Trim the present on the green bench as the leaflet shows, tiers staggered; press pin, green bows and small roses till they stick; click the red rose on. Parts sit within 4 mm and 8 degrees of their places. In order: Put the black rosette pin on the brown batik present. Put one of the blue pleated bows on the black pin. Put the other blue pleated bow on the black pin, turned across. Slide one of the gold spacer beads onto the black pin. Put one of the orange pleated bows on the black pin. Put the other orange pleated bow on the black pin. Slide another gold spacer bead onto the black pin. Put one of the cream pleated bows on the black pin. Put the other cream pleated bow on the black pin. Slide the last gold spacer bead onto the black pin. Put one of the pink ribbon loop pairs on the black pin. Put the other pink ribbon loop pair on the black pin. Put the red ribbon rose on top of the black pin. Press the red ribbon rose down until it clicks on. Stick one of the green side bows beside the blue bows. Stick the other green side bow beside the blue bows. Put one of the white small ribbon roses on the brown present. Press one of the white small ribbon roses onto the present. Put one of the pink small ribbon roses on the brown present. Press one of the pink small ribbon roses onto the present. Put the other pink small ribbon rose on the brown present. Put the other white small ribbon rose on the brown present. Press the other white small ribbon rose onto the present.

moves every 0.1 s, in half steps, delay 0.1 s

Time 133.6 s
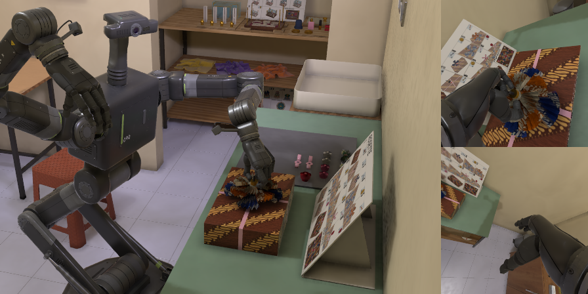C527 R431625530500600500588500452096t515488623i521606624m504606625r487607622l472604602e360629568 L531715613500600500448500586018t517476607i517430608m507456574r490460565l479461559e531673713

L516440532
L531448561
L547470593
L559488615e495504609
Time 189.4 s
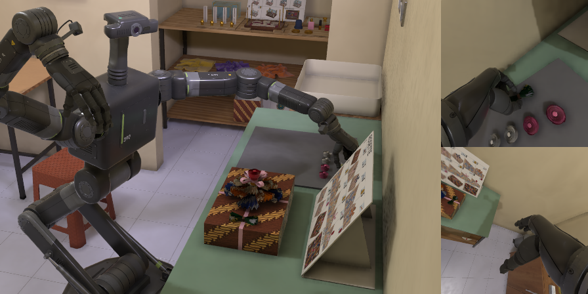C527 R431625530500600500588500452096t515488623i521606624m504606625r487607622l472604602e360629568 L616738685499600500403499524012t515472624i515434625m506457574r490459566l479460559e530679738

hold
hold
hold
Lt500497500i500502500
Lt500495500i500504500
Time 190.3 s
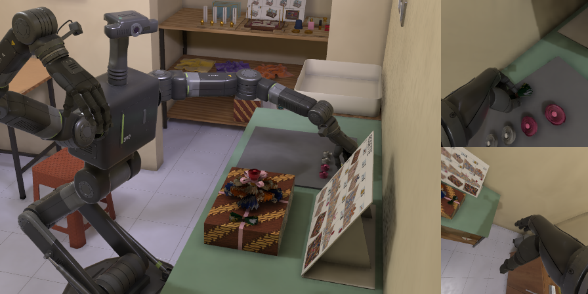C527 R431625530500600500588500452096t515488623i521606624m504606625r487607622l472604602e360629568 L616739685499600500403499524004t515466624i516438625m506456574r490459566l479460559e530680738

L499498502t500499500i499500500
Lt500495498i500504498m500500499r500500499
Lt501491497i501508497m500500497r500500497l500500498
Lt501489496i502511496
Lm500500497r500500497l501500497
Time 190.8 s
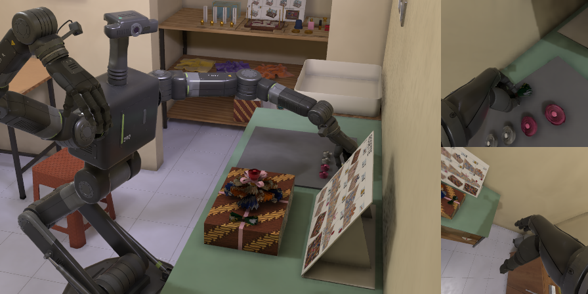C527 R431625530500600500588500452096t515488623i521606624m504606625r487607622l472604602e360629568 L616739685499600500403499524001t515464624i516440625m506456572r490459565l479460558e530680738

Lm500500497r500500497
Lm500500497l501500498
Lm500500497r499500497l500500498
L499494502
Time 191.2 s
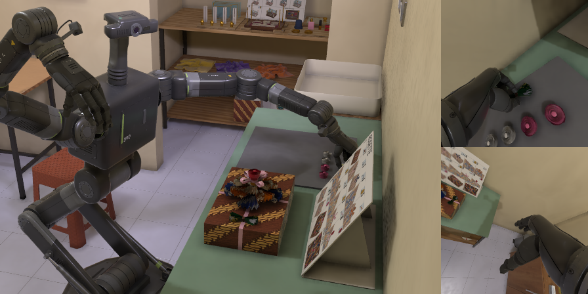C527 R431625530500600500588500452096t515488623i521606624m504606625r487607622l472604602e360629568 L616739685499600500403499524001t515464624i516440625m507456569r491460561l480460555e530680738

L499482502m500500497r500500497l500500498
L497466500
L491446498500508500500m500500497r500499497l500499498
L483432492498516499500
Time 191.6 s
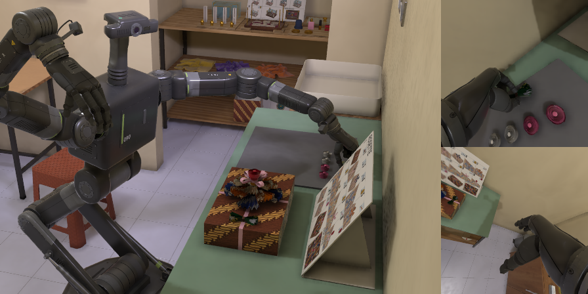C527 R431625530500600500588500452096t515488623i521606624m504606625r487607622l472604602e360629568 L616736685499600500403499525001t515464624i516440625m507456566r490460558l479460553e530679738

L468430486500526500500e491468528
L456438479500534500500m500499498r500499499l500499499
L445446473500540500500
L439454471499542502500
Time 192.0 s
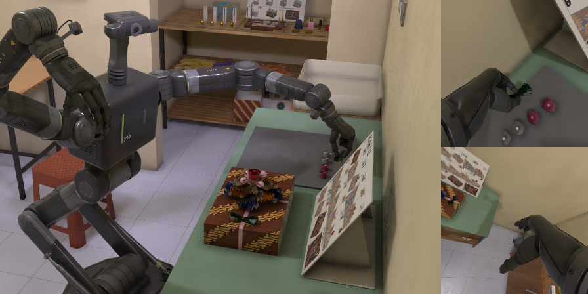C527 R431625530500600500588500452096t515488623i521606624m504606625r487607622l472604602e360629568 L609723682500600500410500543001t515464624i516440625m507455563r490458557l478459552e528674743

L434462468499540502500r499498499
L431468465500540500500
L429474464500540500500
L430478467499540502500
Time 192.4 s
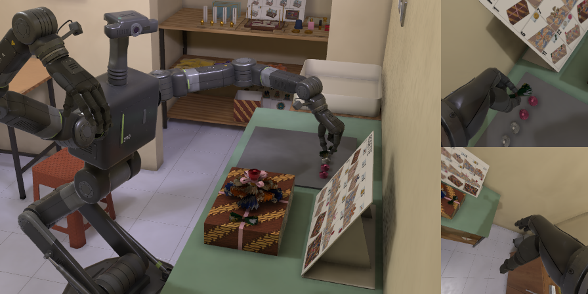C527 R431625530500600500588500452096t515488623i521606624m504606625r487607622l472604602e360629568 L597716675501600500425500566001t515464624i516440625m507455562r490457556l478458551e526672749

L426482465499540502500e495494514
L426486465499540502500e496492509
L426488465499540502500
L428488463499540502500
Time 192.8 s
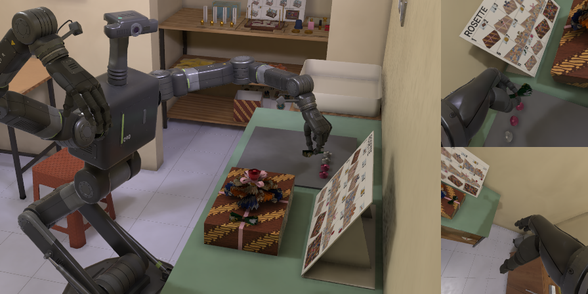C527 R431625530500600500588500452096t515488623i521606624m504606625r487607622l472604602e360629568 L582713668500600500446500584001t515464624i516440625m507455562r490457556l478458551e525671752

L425494463502542501500
L428492463500540500500
L428494463500540500500
L426494465499540502500
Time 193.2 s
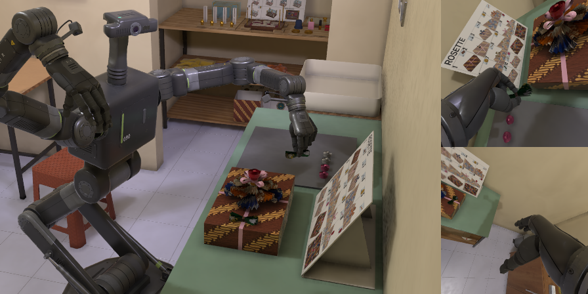C527 R431625530500600500588500452096t515488623i521606624m504606625r487607622l472604602e360629568 L568711660501600500471500596001t515464624i516440625m507455562r490457556l478458551e525672752

L426496465499540502500
L426498465499540502500e508498479
L428500463502540501500
L428502463500540500500
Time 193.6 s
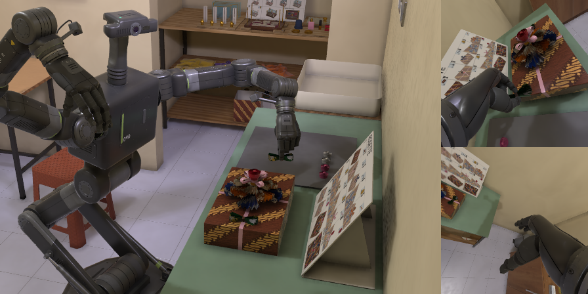C527 R431625530500600500588500452096t515488623i521606624m504606625r487607622l472604602e360629568 L553711653500600500498500600001t515464624i516440625m507455562r490457556l478458551e526673749

L429506464499538502500
L436514469499534502500
L456524482500522500500
L480530493500508500500
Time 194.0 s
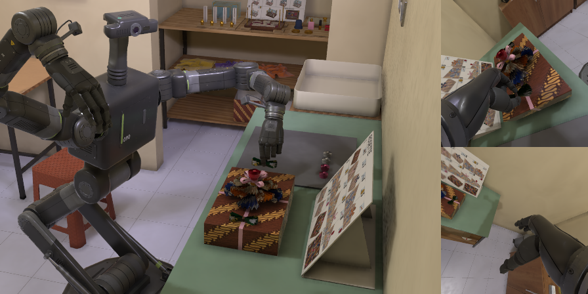C527 R431625530500600500588500452096t515488623i521606624m504606625r487607622l472604602e360629568 L540713646500600500523500597001t515464624i516440625m507455562r490457556l478458551e528674743

L494522501
hold
hold
hold
hold
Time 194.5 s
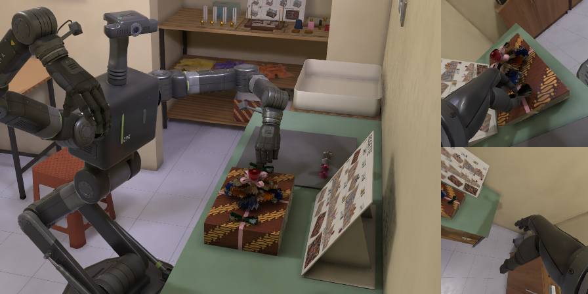C527 R431625530500600500588500452096t515488623i521606624m504606625r487607622l472604602e360629568 L539717646500600500524500597001t515464624i516440625m507455562r490457556l478458551e529676743

hold
L503500502
hold
hold
hold
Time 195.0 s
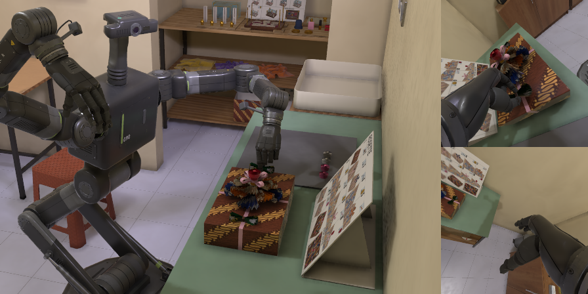C527 R431625530500600500588500452096t515488623i521606624m504606625r487607622l472604602e360629568 L539717646500600500524500597001t515464624i516440625m507455562r490457556l478458551e529676743

L498506503500502500500
L496516505500504500500
L496524505
L499524504
L500516503e499502504
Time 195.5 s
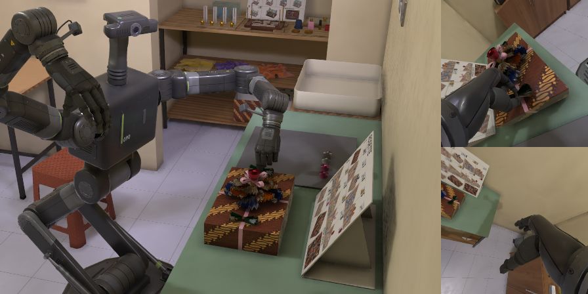C527 R431625530500600500588500452096t515488623i521606624m504606625r487607622l472604602e360629568 L539720646500600500526500597001t515464624i516440625m507455562r490457556l478458551e528678743

L500510503e499498504
hold
hold
hold
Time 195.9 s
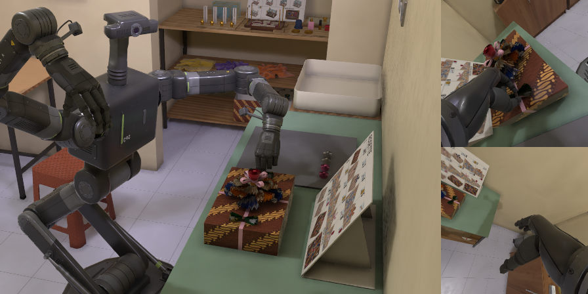C527 R431625530500600500588500452096t515488623i521606624m504606625r487607622l472604602e360629568 L539723646500600500526500597001t515464624i516440625m507455562r490457556l478458551e528678743

Lt501495499i501505499
Lt500501500i500501500
Li500499500
Lt500501500i500498500
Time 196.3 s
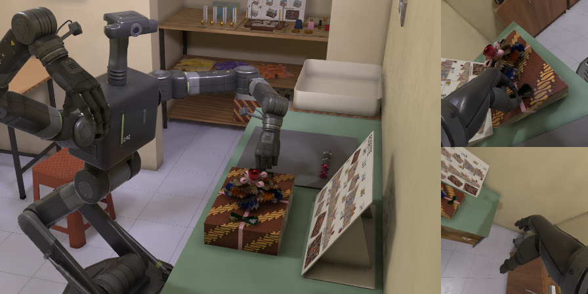C527 R431625530500600500588500452096t515488623i521606624m504606625r487607622l472604602e360629568 L539723646500600500526500597003t515465624i516440625m507455562r490457556l478458551e528678743

Lt500501500i500498500
Lt500503500i500497500
Lt500510500i499491500m500501504r500502504l501502502
Lt500513500i499489500m500501506r500501503l501502503
Lt500511500m500500506r500502507l500502505
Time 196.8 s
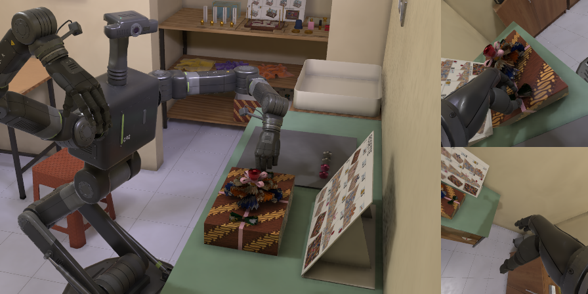C527 R431625530500600500588500452096t515488623i521606624m504606625r487607622l472604602e360629568 L539723646500600500526500597013t515472624i515432625m507456565r490458558l479460552e528678743

Lm500500506r500500504l500501504
Lm499500505r500500504
Lm499501504r500500502l501500502
L499494502r500500502
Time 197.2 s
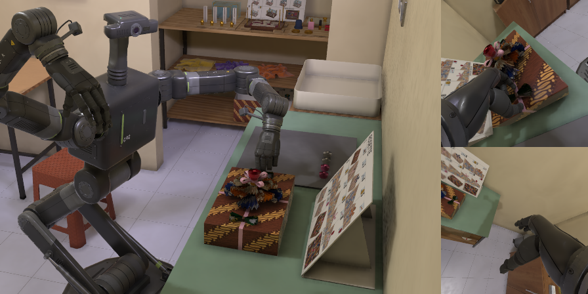C527 R431625530500600500588500452096t515488623i521606624m504606625r487607622l472604602e360629568 L539723646500600500526500597024t515480624i515426625m506456572r490459563l478461557e528678743

L499486502m500500502l501500502
L500480503r500500501l500500502
L501480508r500501501
L506486519
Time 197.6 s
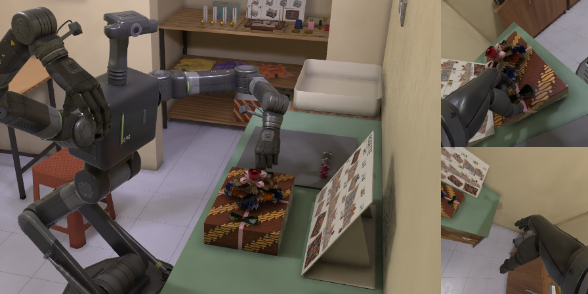C527 R431625530500600500588500452096t515488623i521606624m504606625r487607622l472604602e360629568 L539720646500600500526500597024t515480624i515426625m506457574r490459565l479461559e528677743

L508492533r500501501
L509500534
L506504525
L503506512
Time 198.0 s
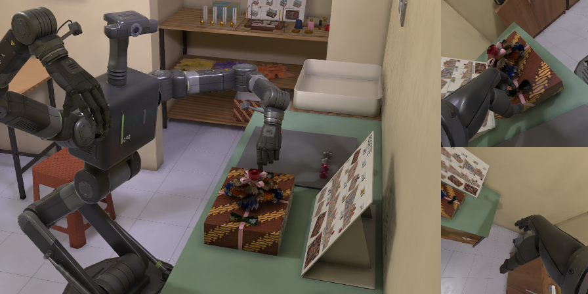C527 R431625530500600500588500452096t515488623i521606624m504606625r487607622l472604602e360629568 L540719651500600500526500597024t515480624i515426625m506457574r490460566l478461560e527677747

L499504504
L499506502
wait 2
L500496503i500500501
L502488504
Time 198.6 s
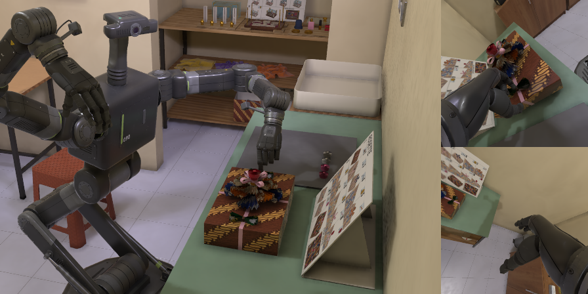C527 R431625530500600500588500452096t515488623i521606624m504606625r487607622l472604602e360629568 L541720652500600500526500597024t515480624i515426625m506456574r490460566l478461560e527678748

L509474512
L520464523500498500500
L543466545500484500500e490482527
L568476566500468500500e482484544
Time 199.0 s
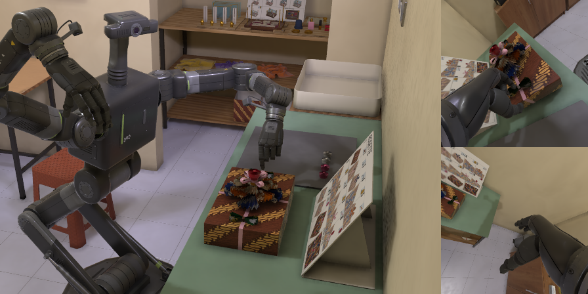C527 R431625530500600500588500452096t515488623i521606624m504606625r487607622l472604602e360629568 L542716654500600500526500597024t515480624i515425626m506456574r490460566l478461560e527676749

L588484586500456500500e474490558
L598490596500450500500e473498555
L601496601500448500500e473498552
L601498601501446498500
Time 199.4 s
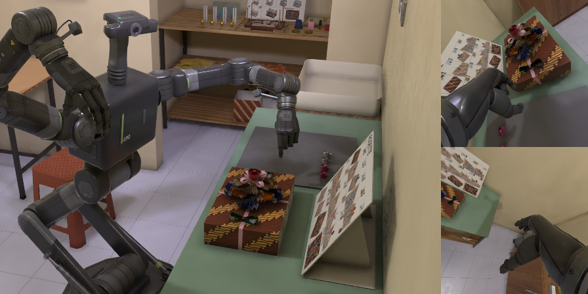C527 R431625530500600500588500452096t515488623i521606624m504606625r487607622l472604602e360629568 L558712669499600500499500600024t515480624i515425626m506456574r490460566l478461560e522674759

L601502599501446498500
L603504600501446498500
L601512599500446500500
L603518600500446500500e494500508
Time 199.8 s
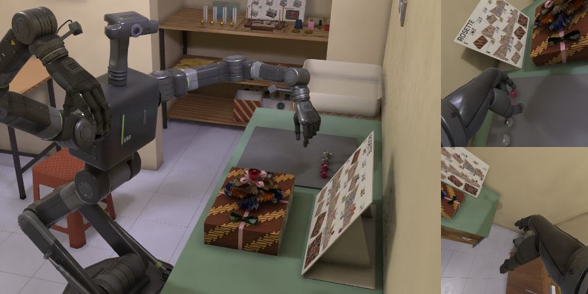C527 R431625530500600500588500452096t515488623i521606624m504606625r487607622l472604602e360629568 L579713689499600500463500593024t515480624i515425626m506456574r490460566l478461560e518675766

L598526596501448498500e499500502
L593536593501448498500e504504495
L579554577501448498500e506512492
L559562555501452498500
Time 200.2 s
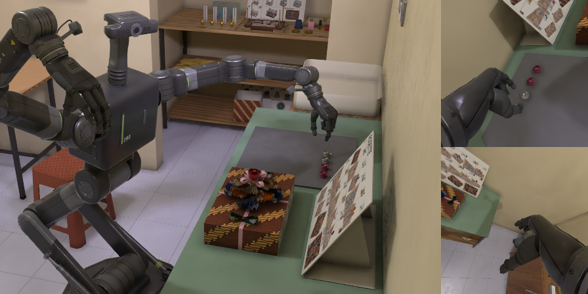C527 R431625530500600500588500452096t515488623i521606624m504606625r487607622l472604602e360629568 L599718708499600500432500573024t515480624i515425626m506456574r490460566l478461560e518675766

L533560530501468498500
L512550511
L502530501
L498510499
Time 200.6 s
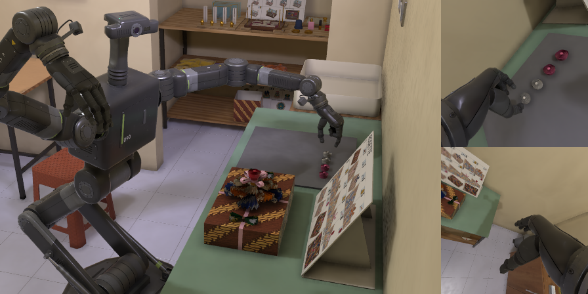C527 R431625530500600500588500452096t515488623i521606624m504606625r487607622l472604602e360629568 L607730716499600500417499556024t515480624i515425626m506456574r490460566l478461560e519678765

hold
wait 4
L498498499
hold
L498498499
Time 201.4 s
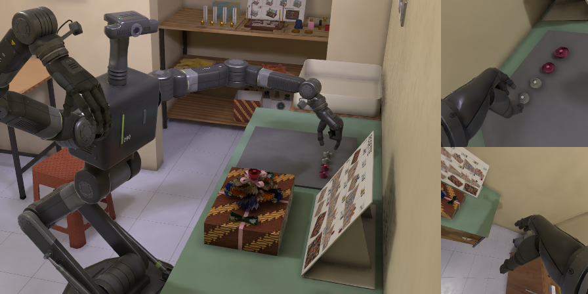C527 R431625530500600500588500452096t515488623i521606624m504606625r487607622l472604602e360629568 L607731716499600500417500556024t515480624i515425626m506456574r490460566l478461560e519679765

L498498499
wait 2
L497510500
L496522499
L494530501
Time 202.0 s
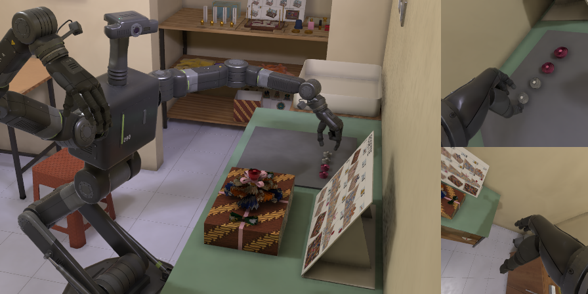C527 R431625530500600500588500452096t515488623i521606624m504606625r487607622l472604602e360629568 L607733715499600500417500556024t515480624i515425626m506456574r490460566l478461560e519679765

L497530500
L499524502
L500516500
L500506500
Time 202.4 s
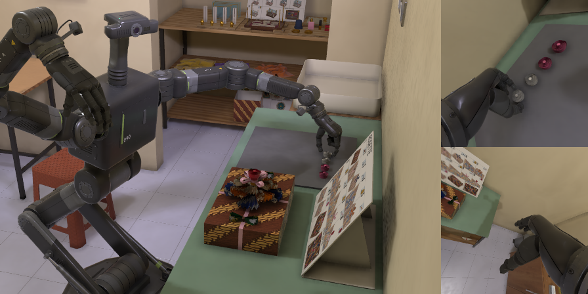C527 R431625530500600500588500452096t515488623i521606624m504606625r487607622l472604602e360629568 L606738715499600500417500556024t515480624i515425626m506456574r490460566l478461560e519681765

hold
hold
Lt500498500i500505499
Lt500492500i500507499
Lt500490500
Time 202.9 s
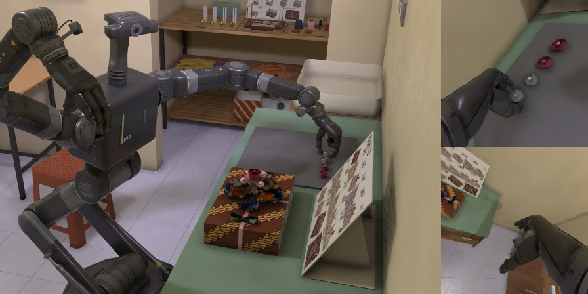C527 R431625530500600500588500452096t515488623i521606624m504606625r487607622l472604602e360629568 L606739715499600500417500556022t515479624i515428625m506456574r490460566l478461560e519682765

Lt500496500i500504500
Lt500501500i500500501
Lt501497499i501505499m500500499r500500499l500500499
Lt501491498i501510498m500500497r500500497l501500497
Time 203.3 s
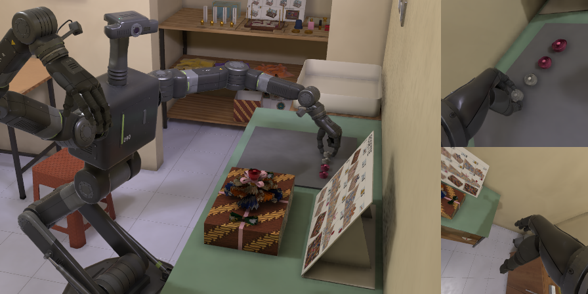C527 R431625530500600500588500452096t515488623i521606624m504606625r487607622l472604602e360629568 L606739715500600500417500556016t515475624i515431626m506456574r490460566l478461560e519682765

Lt501486497i501514496
Lm500500497r500500497l501499497
Lm500500497r500500497l501499497
L497496500i502512497m500500497
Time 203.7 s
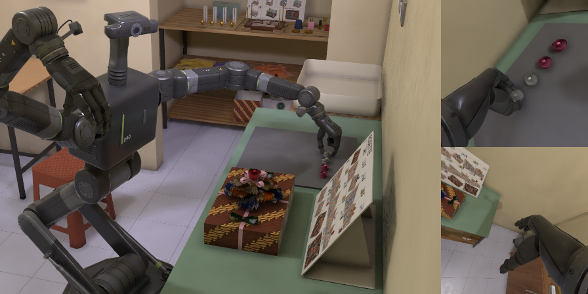C527 R431625530500600500588500452096t515488623i521606624m504606625r487607622l472604602e360629568 L606739715499600500417500556013t515473624i515433625m506456571r490460562l479460556e519682765

L497482500m500500497r500500497l500500498
L498464499m500500497l500500498
L496440492500502500500m500500497r500499497l500500498
L492424481500504500500
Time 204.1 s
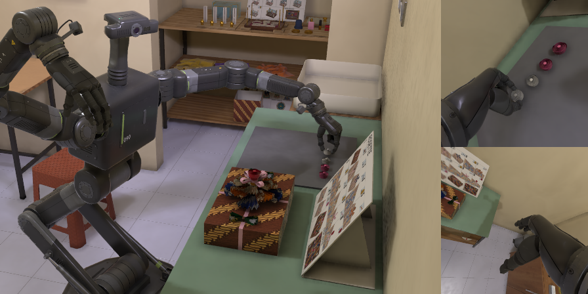C527 R431625530500600500588500452096t515488623i521606624m504606625r487607622l472604602e360629568 L606736715500600500417500556013t515473624i515433625m506456567r490460559l479460554e519681765

L480414460500508500500m500500497r500499498l500499498e502468497
L471412438500510500500e504466491
L463420419500512500500e505468486
L457434410500510500500m500499499r500499499l500499499
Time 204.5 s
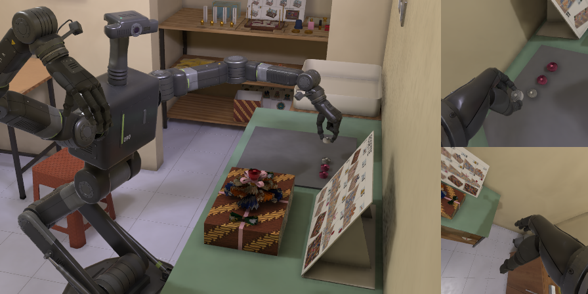C527 R431625530500600500588500452096t515488623i521606624m504606625r487607622l472604602e360629568 L602718706500600500420500560013t515473624i515433625m506456564r490459557l478459551e519675765

L453448402500510500500
L451456398500510500500
L453462397500510500500r499498499
L449468394500512500500e521480456
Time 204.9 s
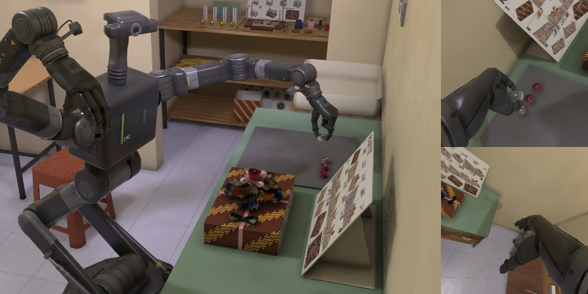C527 R431625530500600500588500452096t515488623i521606624m504606625r487607622l472604602e360629568 L593709687500600500425500566014t515473624i515433625m506455563r490458556l478458551e521671760

L449474394500512500500e521476448
L448478393499512502500
L451480393499510502500
L448486393500510500500
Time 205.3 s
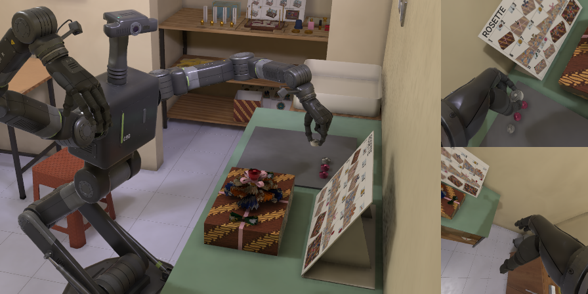C527 R431625530500600500588500452096t515488623i521606624m504606625r487607622l472604602e359628568 L583704666500600500430500571014t515473624i515433625m506455563r490457555l478458551e525667751

L449486391500510500500e519484429
L449488391498510499500e515480426
L451492393498510499500
L449492394500510500500
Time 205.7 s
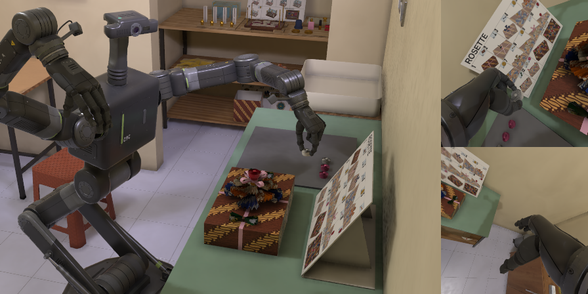C527 R431625530500600500588500452096t515488623i521606624m504606625r487607622l472604602e360629568 L573702644500600500435500576014t515473624i515433625m506455563r490457555l478458551e529664737

L449494394499512502500
L448496396500512500500
L448496396498510499500e496490412
L448496393498510499500e491488406
